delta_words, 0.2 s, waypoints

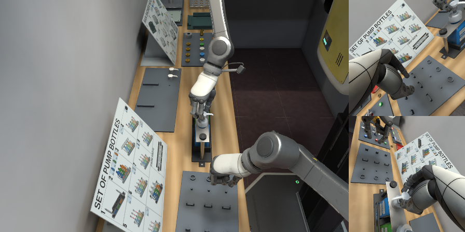R 76 719 739, -1 100 -1, -65 -1 -76, 16, tips 16 35 134, 26 67 135, 7 67 134, -11 46 61. L 120 747 473, 0 100 0, 95 0 -30, 12, tips 15 -31 134, 16 -71 136, 7 -47 80, -11 -44 71. Base. Camera 1760, -3 70 71, 100 4 0

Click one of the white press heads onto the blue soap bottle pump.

R down 7 tipaway 0 close 15t503531487i497483493m499486494r500500500 L left 1 open 1t500501500i500501500m500500500r500500500 B500500500
